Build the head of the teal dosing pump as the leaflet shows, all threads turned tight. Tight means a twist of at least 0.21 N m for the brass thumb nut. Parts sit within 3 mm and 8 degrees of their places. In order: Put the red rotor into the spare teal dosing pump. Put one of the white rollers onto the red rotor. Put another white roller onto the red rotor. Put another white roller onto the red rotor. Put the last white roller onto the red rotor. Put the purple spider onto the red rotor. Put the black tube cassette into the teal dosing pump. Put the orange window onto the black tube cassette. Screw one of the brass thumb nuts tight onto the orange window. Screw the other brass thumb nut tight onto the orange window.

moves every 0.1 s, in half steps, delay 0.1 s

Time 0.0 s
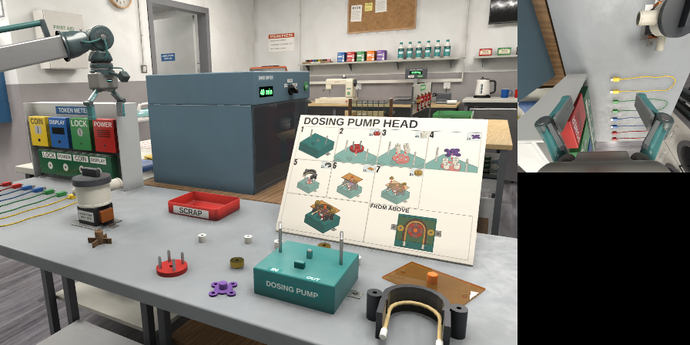C513 R384527557500600500451500413096e365476542

hold
B502500500
B508500500
B516500499
B524500498
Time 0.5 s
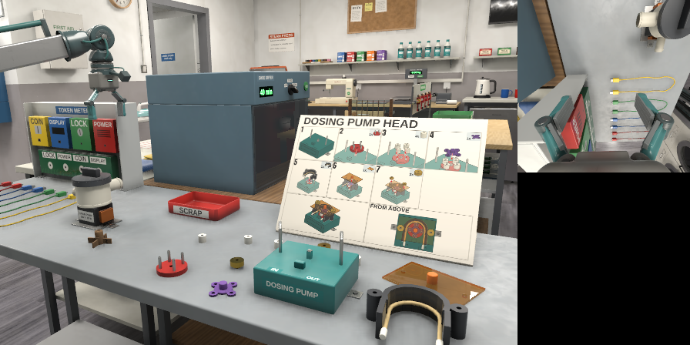C513 R386527556500600500451500413096e366476541

B531500498
B539500498
B546500497
B552500497
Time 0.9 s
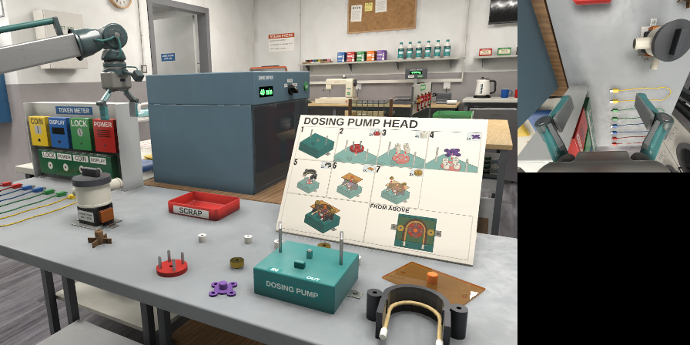C513 R399527548500600500450500413096e377476534

B557501497
B561501496
B565500496
B569501496
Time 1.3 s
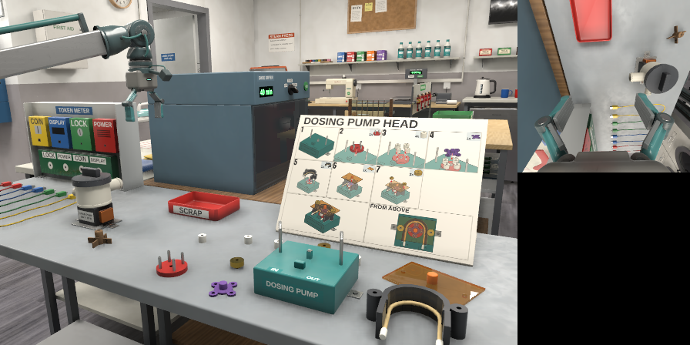C513 R425527531500600500449500414096e406476517

B571502496
B572501495
B573501495
B573502495
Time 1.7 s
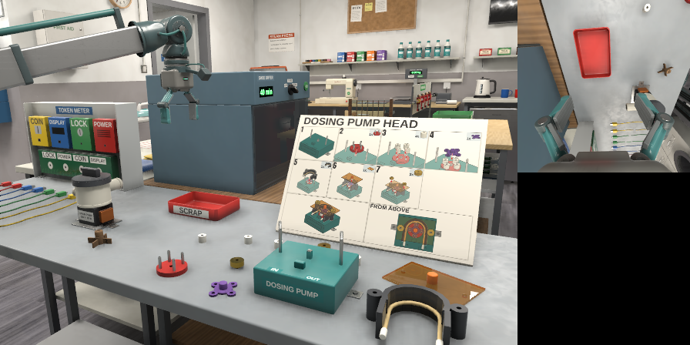C513 R450527516500600500448500414096e427476504

B572503496
B570503496
B567502496
B563502496
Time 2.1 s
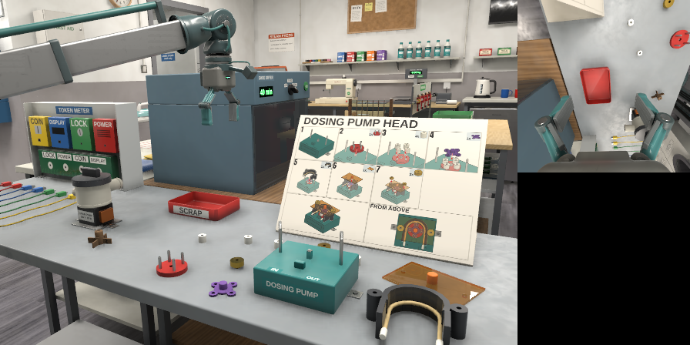C513 R482527496500600500447500415096e462476482

B558503496
B553503497
B547502497
B540502498
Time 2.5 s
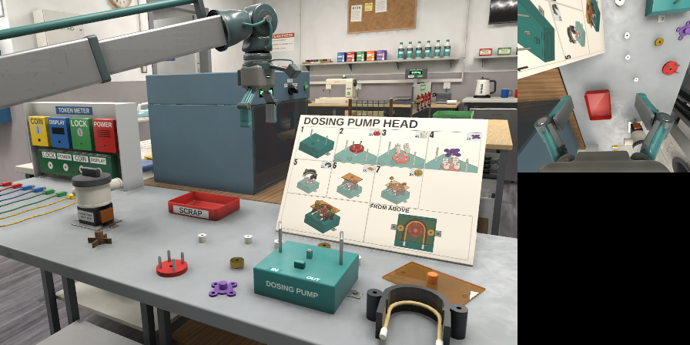C513 R503527483500600500446500416096e483476469

B533502498
B526502498
B519501499
B511500499
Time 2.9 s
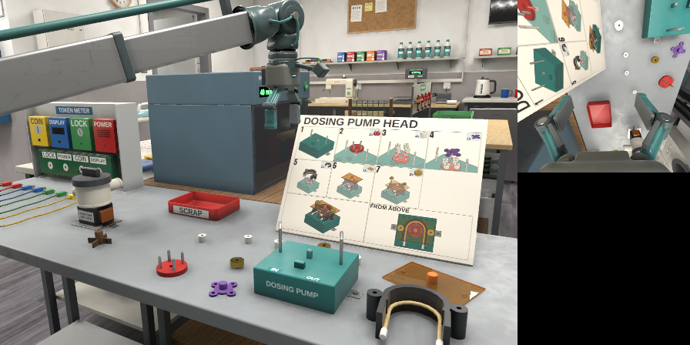C513 R514527476500600500446500416096e494476463

hold
hold
hold
hold
